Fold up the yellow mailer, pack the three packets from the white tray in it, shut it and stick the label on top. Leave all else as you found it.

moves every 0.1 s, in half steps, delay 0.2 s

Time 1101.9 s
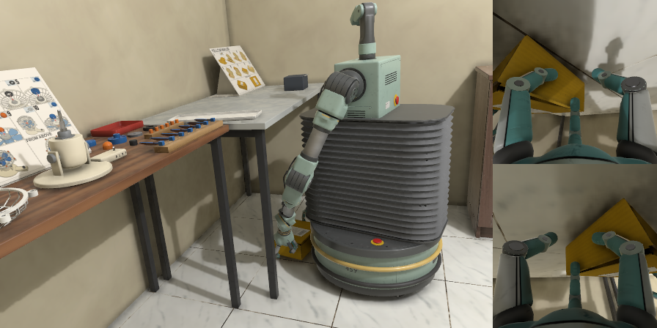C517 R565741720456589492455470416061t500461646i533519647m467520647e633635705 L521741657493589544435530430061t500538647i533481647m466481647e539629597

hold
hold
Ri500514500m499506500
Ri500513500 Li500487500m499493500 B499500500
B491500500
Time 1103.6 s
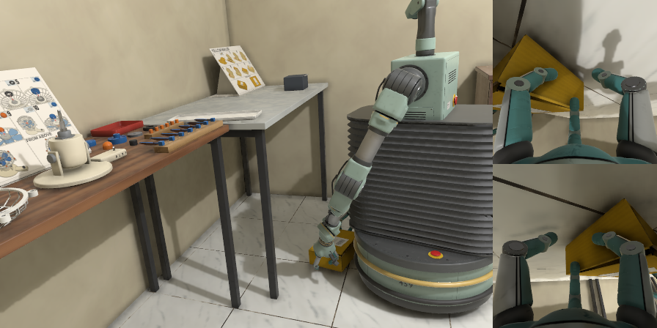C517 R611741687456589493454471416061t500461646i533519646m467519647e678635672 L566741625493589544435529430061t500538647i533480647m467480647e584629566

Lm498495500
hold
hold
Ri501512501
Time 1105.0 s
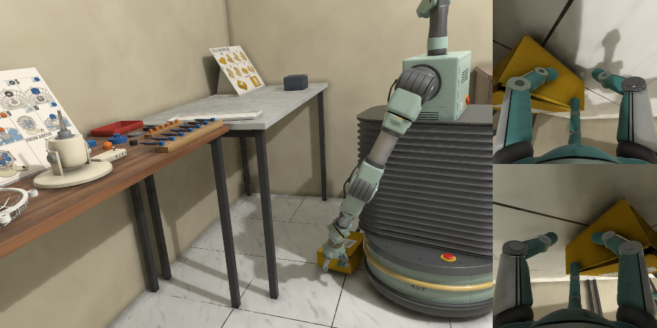C517 R615740684456589493455471416061t500461646i533518647m467519646e685636668 L571740621493590544435529430060t500538647i533481647m467482647e590629559

R488480487
Lm498493500
Ri502514500
L510494519
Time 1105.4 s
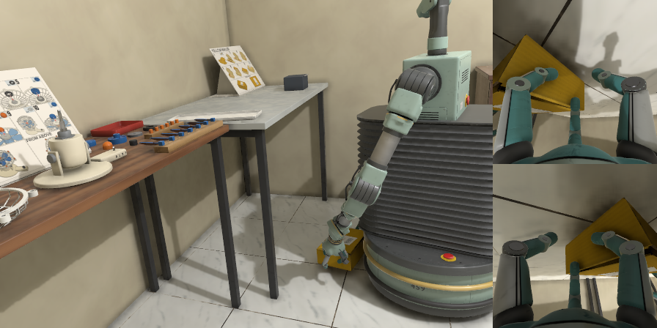C517 R615737684456589493454471416060t500461646i533518646m467519646e689636668 L570737622493590544435529430060t500538647i533481647m467481647e590629555

Rm499506501
R489492485i502515500 L510490519
R489482485e493486491 L510480519e510490508
R488468487m498506501e493474491 L512466519e510478508
R488462487e490466492 L512462519m499494501e508470512
Re490476492 L512470519e508478512
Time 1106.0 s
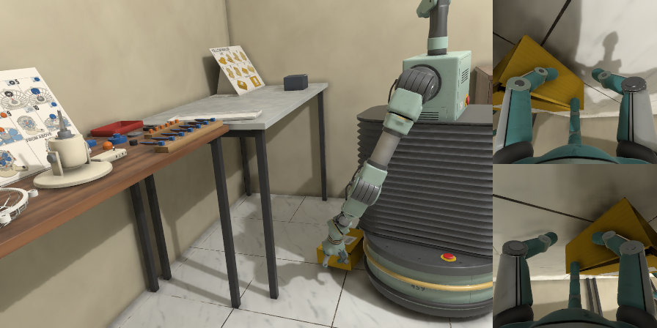C517 R615736683456589493454471416060t500461646i533519646m467519647e689635668 L570736621493590544435529430061t500538647i533481647m466481646e590627554

R486484486 Li501486499
hold
R486494486
hold
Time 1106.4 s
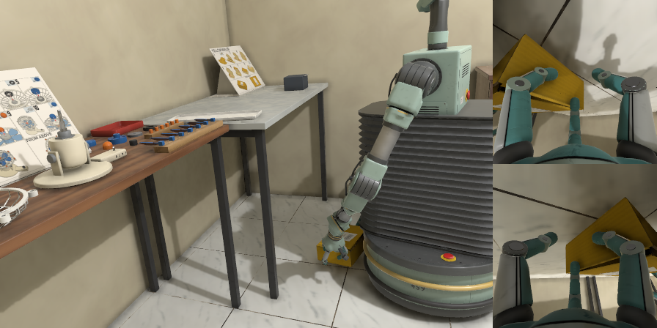C517 R615732684456589493454471416061t500461646i533519646m467519647e688631668 L570732621493589544435529430060t500538647i533481647m467481647e590624554

Li501485500
Ri501515500m497506500
R489494485i501515501
R489488485e495496492 L511488521e509498510
R489480485e495488492 L511478521e509490510
R488470487e493476491 L511468521e509478510
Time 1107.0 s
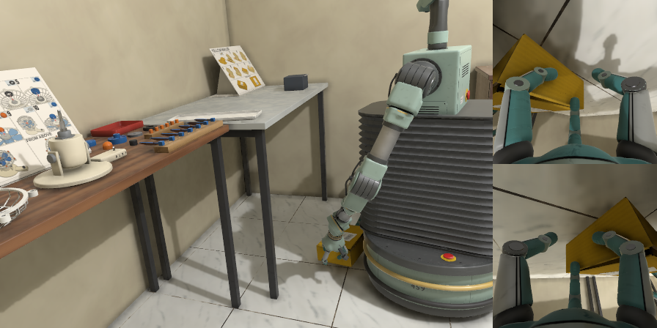C517 R615732684456589493455471416062t500461646i534519647m467519647e689631668 L570732621493590544435529430061t500538647i534481646m467481647e590624554

R488460487i500514499e491464490 L512458519m498494500e509468510
R486450486i499514499e491456490 L512448519e509458510
R487440484e497450490 L512438519m497494500e509452504
R487430484e504448489 L512428519e508450495
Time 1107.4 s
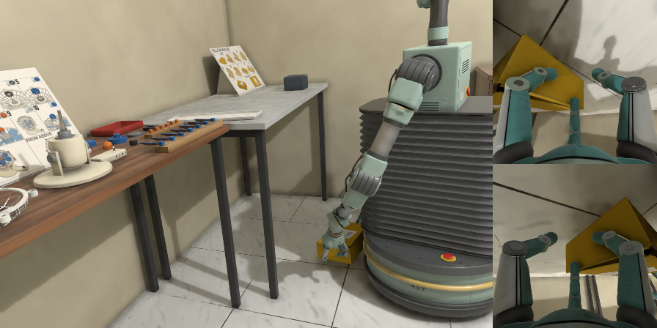C517 R615726684456589493454471416062t500461646i533519647m466520646e689626668 L570727621493590544435529430061t500538647i534481647m467481647e590619554

R489430485e506448489 L512428519i500486500e508450497
R488434487m499506501e500448489 L512432519e508450501
R488438487e495448490 L511438521e510450508
R489440485i500515499e495448490 L512440519e510450508
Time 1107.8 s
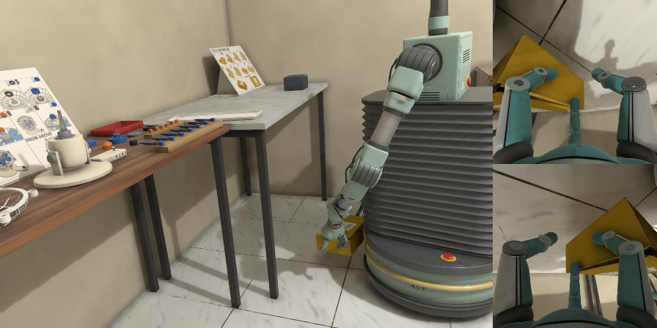C517 R615716684456589493455471416061t500461646i533519647m466519647e690617668 L570716621493589544435529430061t500538647i534481647m467481646e590610552

R489442485e493448491 L512442519m497493501e509450510
R489442485e493448491 L512440519e510450508
R489442485e493446491 L512440519e509450510
R487440484m499506500e493446491 L512438519e510450508
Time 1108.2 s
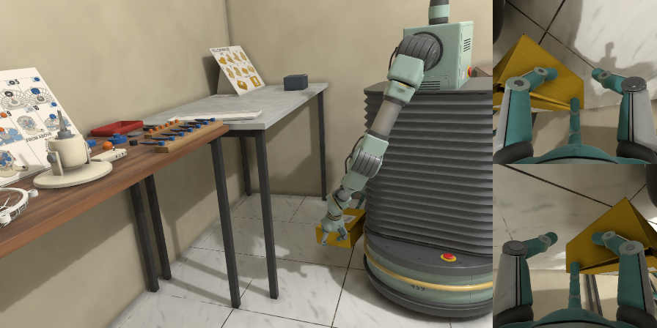C517 R615707684456589493455471416061t500461646i533519647m466519647e691609668 L570707622493589544435529430061t500538647i533481647m467481647e590601552

R489440485e493446491 L512440519e509450510
R489442485m499506500e491446490 L512440519e508450512
R488440487e493446491 L512438519e507448509
R487440484e493446491 L512438519e507448509
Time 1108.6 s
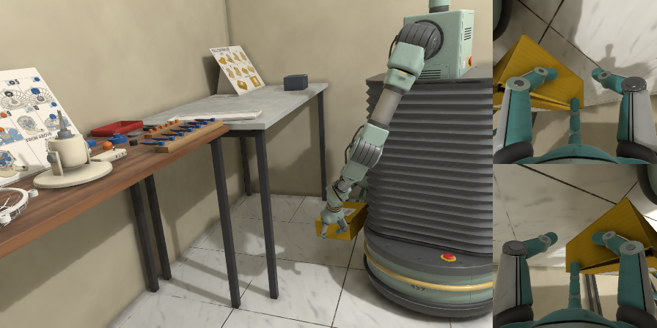C517 R615698684456589493455471416061t500461646i533519646m466519647e691600668 L570698622493589544435529430061t500538647i533481647m466481647e590592552

R486440486e491446490 L512440519i500485500e509450510
R489440485e493446491 L512440519m498494500e509450510
R489442485i500515500e491446490 L512442519e508450512
R489440485e493446491 L512440519e507450509
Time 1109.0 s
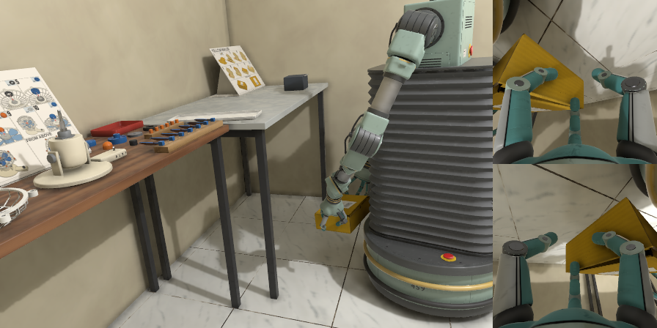C517 R615689684456589493455471416061t500461646i533519646m466519647e690591668 L570689622493589544435529430061t500538647i533481647m466481647e590583552

R489444485e491448490 L512442519e508450512
R489442485m499506500e493448491 L512440519e510450508
R489442485e491448490 L512440519m499494501e510450508
R487442484e491448490 L513440518e509450510
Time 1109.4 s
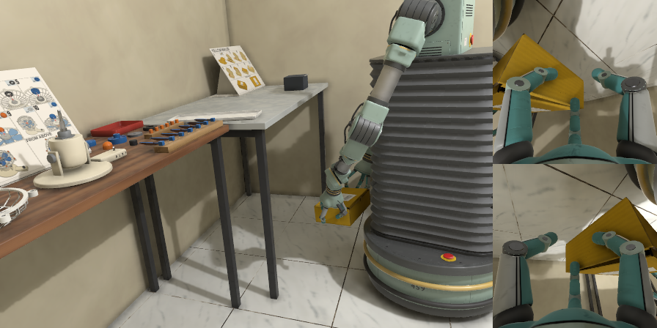C517 R615680684456589493455471416061t500461646i533519647m467519647e690582668 L570681622493589544435529430061t500538647i533481647m466480646e590574552

R489440485e493448491 L513440518e507450509
R487442484e493448491 L513440518e507450509
R488442487e493448491 L512440519e509452510
R489444485m499506501e491448490 L512442519m499494500e509452510
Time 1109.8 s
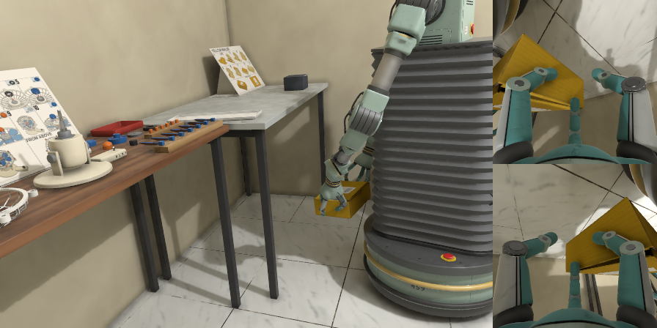C517 R615671684456589493455471416061t500461646i534519647m467519646e690573668 L570672621493589544435529430061t500538647i533481647m466481647e590565552

R489444485e491448490 L512442519i499485500e508452512
R489444485i499514500e490448492 L512444519e508452514
R489448485e486448492 L512448519e508452518
R489456485e479450492 L512456519e508454524
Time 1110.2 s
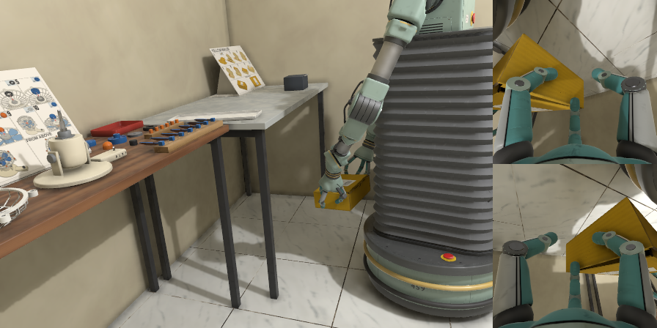C517 R615663684456589493455471416061t500461646i533519647m467519647e690564668 L570663622493590544435529430061t500538647i533481647m466481647e590557552

R489468485e482462491 L514466520e509466521
R489478485e486478492 L512476519i499486499e509482516
Rm500506500e490492492 Le509496510
hold
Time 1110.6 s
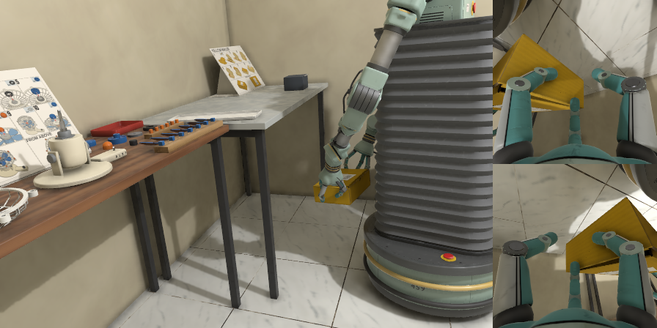C517 R615658684456589493454471416061t500461646i533519647m466519647e689557668 L570658621493590544435529430061t500538647i533481647m466481647e590550554

hold
R486492486 L514490520
R485476484 L515476523m500494500
R484456481 L517456523
R484428481 L516428525
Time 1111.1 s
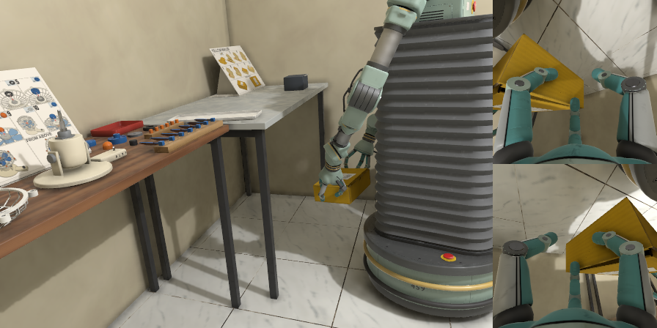C517 R615657684456589493454471416061t500461646i533519647m467519647e689557668 L570657621493590544435529430061t500538647i533481647m466481647e590550554

R484404481i499514499 L514402525
R482380487 L509376527i499484499
R479364488e549502484 L504360529m500492501
R476354491e537500488 L503350531
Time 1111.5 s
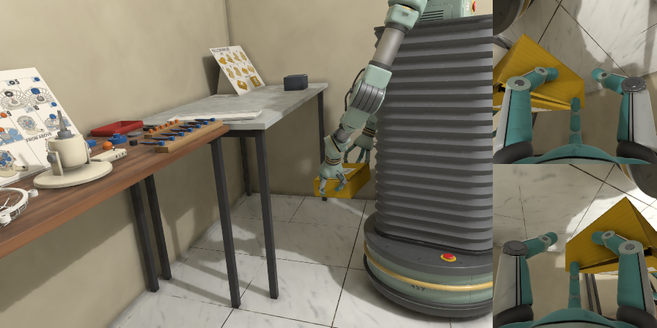C517 R615647683456590493455471416060t500461646i533517647m467518646e698557667 L571647622493590544435529430060t500538647i533482647m466482646e589548543

R476348491i500517500m500508501e524500492 L501346530i500483500m500491501
R475348493e513498501 L501346530
R476348491i500518500m500509501e502498507 L501346530i500482500
R476348491m500509500e491498514 L502346529
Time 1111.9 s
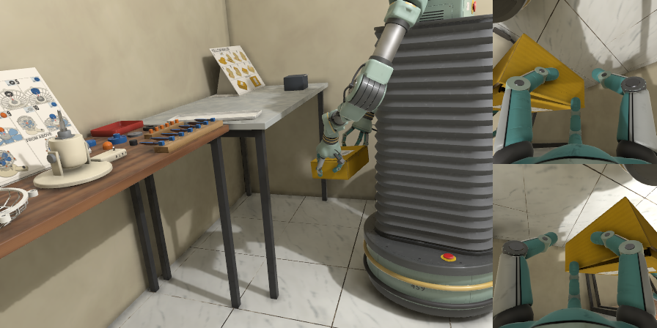C517 R613624685456590493455471416060t500461646i533517646m466518647e704556668 L569625623492590544434528430060t500538647i533482646m467482647e584542533

R476348489m500510500e481496521 L504344529m500490501
R476348489i500519499e470496527 L505344527
R476348489e461492534 L505344527i499481499m500490500
R476348489m500511500e451490544 L505346527
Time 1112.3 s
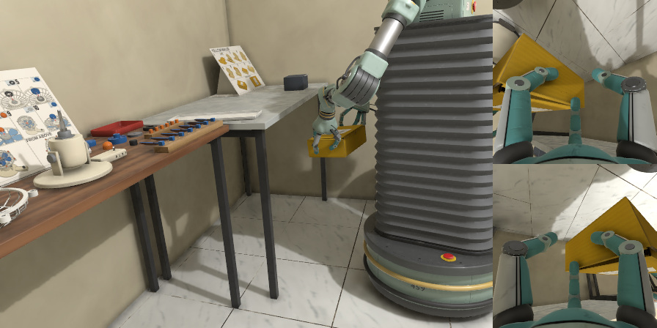C517 R611601686456590493454471416060t500461646i533517647m467518647e704555672 L566601625492590544434528430060t500538647i533482647m467482647e577536530

R476348489i501520500e443482555 L505346527m500489500
R476348489e435474569 L505346527i499480500
R476348489i501521500e431460587 L505346526i500479500m500489500
R476348489m500512500e428444605 L505348526
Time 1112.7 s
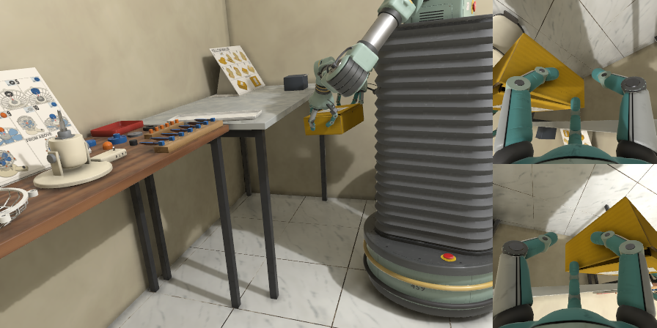C517 R609577688456590494454471416060t500461646i533517646m467518646e697552682 L564577627492589544434529430059t500538647i533483646m467482647e567528531

R475354488i500522499m500512501e426428615 L503352525i499478499m500488500
R465376497m500513501e426426600 L491374535
R450404509i500523499e421436573 L476402546i499477499
R426436525e416454536 L452434563m500487500
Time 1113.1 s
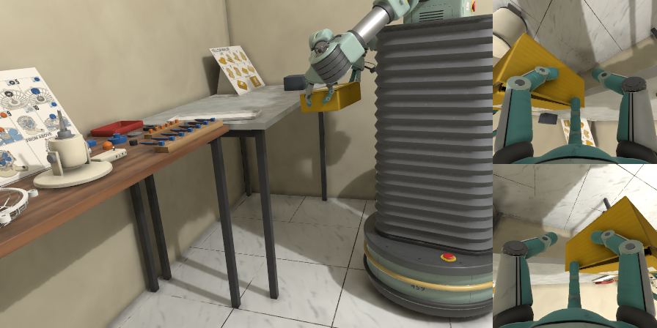C517 R606554690456589494455471416060t500461646i534517647m467517646e687541701 L562554628492589544434529430060t500538647i534483647m467482646e557517535

R405460541i499524499m499514501e407470509 L431458579
R391476550e397480489 L417474588i499476498m500486500
R385488555i499525499m499514500e392486476 L411484594
R385492555m499514500e392484469 L411490592i498476498
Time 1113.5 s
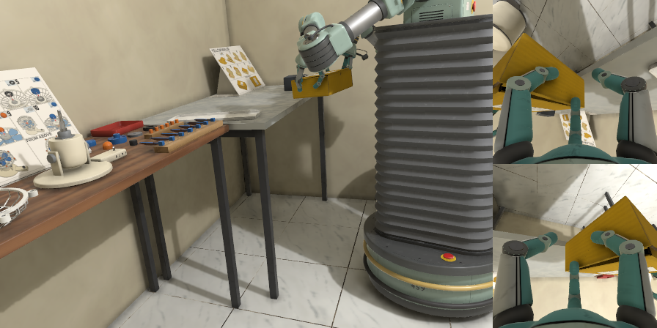C517 R595544698456589493454471416060t500461646i533517647m467518647e674534706 L551544636492589544435529430060t500538647i534483647m467482646e552512545

R389494550m499514500 L416492590
R404494538 L433492579i498476499m499486501
R422496526i499524498 L451492567
R446496507 L477492549
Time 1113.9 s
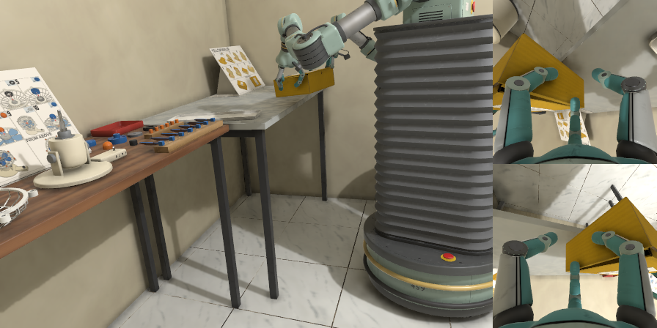C517 R578543710456590493454471416061t500461646i533519647m467519647e659530704 L534543648493590544435529430060t500538647i533481647m467481646e550510557

hold
Ri500523498 Lm500487500
Ri500522498
hold
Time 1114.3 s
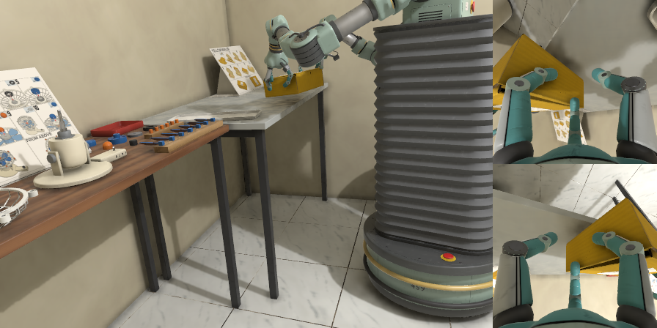C517 R571543715456590493454471416061t500461646i533520647m467520647e655528703 L526543653493590544435529430061t500538647i533480647m466480647e550509562

L520494520
Rm499512500 Lm500488500
hold
Ri500522498m499511500 B501499501
Li498478498 B502499502
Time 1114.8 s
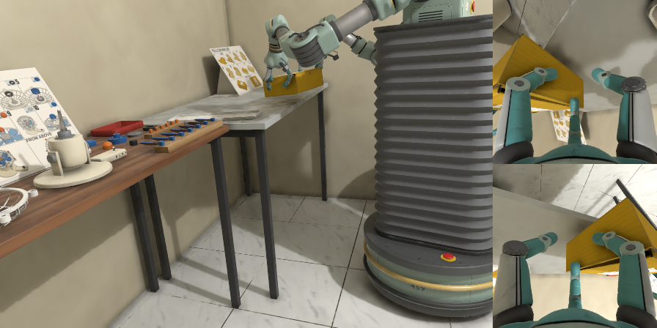C517 R571543715456590493454471416061t500461646i533520647m467520647e655528703 L526543653492589544435529430061t500538647i533480647m467480647e550509562

B503498503
Ri500521499 B504498503
B504497503
Li499478498 B505497504
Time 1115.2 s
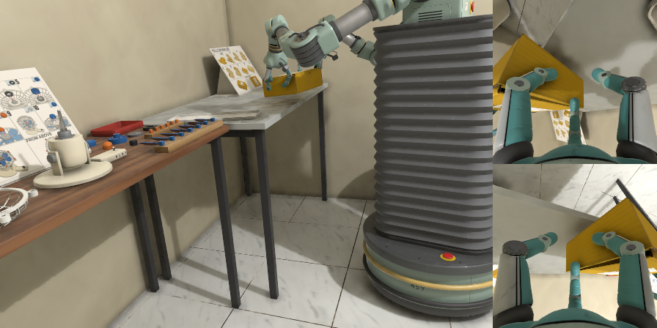C517 R570543716456590493455471416061t500461646i533520647m467520646e653528704 L525543653492589544435529429061t500538647i533481647m466480647e549509562

R490494475m499511501 Lm500489499 B505497504
B506497505
B506496505
Li499479499m500489500 B507495506
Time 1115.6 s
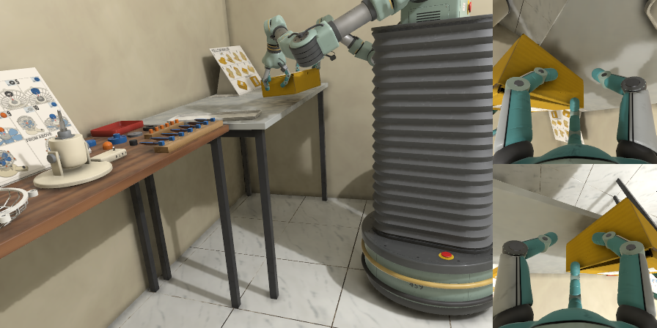C517 R568543717456590493456471415061t500461646i533520647m467520647e651528706 L524543654492589544436529429061t500538647i533481647m467480646e549509563

Rm500510500 B508495506
R490496477497502503500 Lm500489501 B508495507
B508495507
Ri500520499 B509495507
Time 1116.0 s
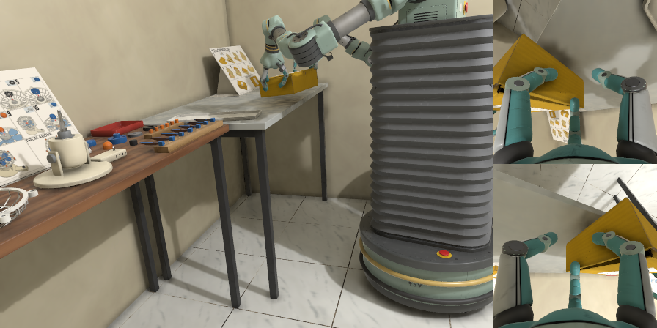C517 R564543719456589492457471414061t500461646i533520647m467520647e648528709 L522543655491589544437529428061t500538647i533481647m467480646e548509564

B509495507
B509495508
B509494508
Rm499510500 B510494508
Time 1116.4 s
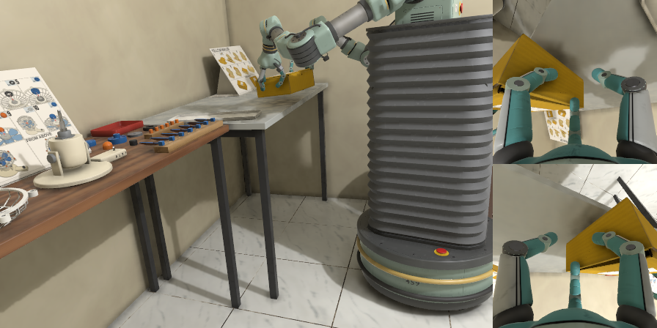C517 R560543720456589491459471413061t500461646i533520647m467520647e644528712 L519543655490589544439529426061t500538647i533481647m467480647e547509565

R490494475 B510494508
Lm500490501 B510494509
B510494509
B510494508
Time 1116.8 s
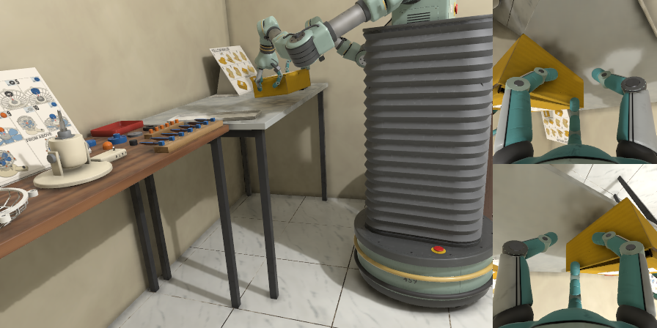C517 R555543722457589490461471412061t500461646i533520647m467519647e639528716 L515543656489589543441529425061t500538647i533481647m467480647e546509567

Lm500490500 B510494508
Ri500520500m499510501 B509494508
B509495508
Ri500519499 B509495507
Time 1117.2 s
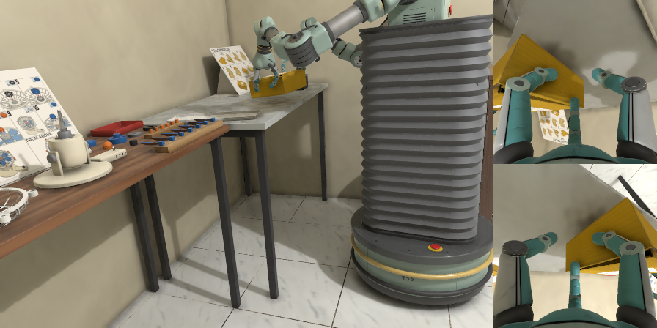C517 R550543723457590488464471411061t500461646i533520647m467519647e634528720 L512543657488589543442529424061t500538647i533481647m467481647e545509568

Ri500519499 B509495507
B509494507
B509495507
B508495507
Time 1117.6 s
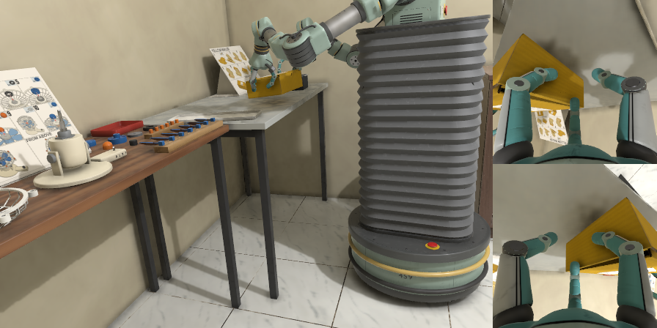C517 R546543724457590488465471411061t500461646i533519647m466519647e630528723 L509543657487589543444529422061t500538647i533481647m467481647e544509569

Rm500510500 B507496506
Li499479499 B506496506
B506496505
B506496505
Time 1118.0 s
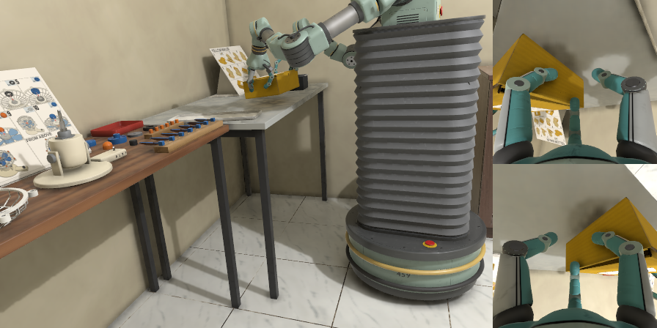C517 R542543726457590487467471410061t500461646i533519647m467519647e626528725 L507543658486589543445529421061t500538647i533481647m467481647e543509570

Ri500520498 B506497504
B505497504
Rm499510499 B504498503
Ri501520499 B503498503
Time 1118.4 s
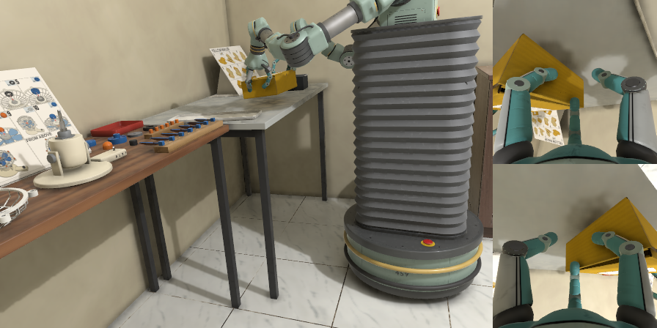C517 R539543726458589486468471410061t500461646i533519647m467519647e624528727 L505543658486589542446529421061t500538647i533481647m467481647e542509571

Lm500491500
B501499502
hold
Rm499510501 B502499502
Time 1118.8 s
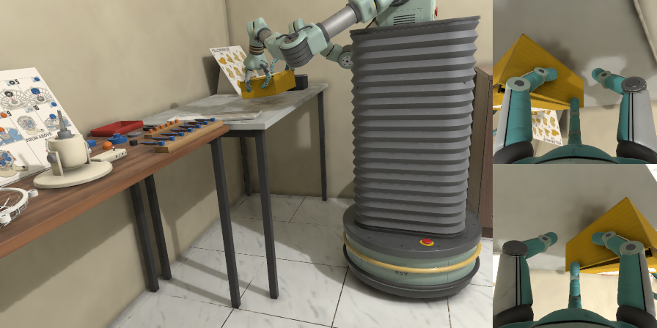C517 R538543726458589486469471410061t500461646i533519646m467519646e623528728 L504543658485589542447529420061t500538647i533481647m467480647e542509571

B509494507
B520488516
Ri501520500 Li499480499 B528484523
Rm499510501 B527484522
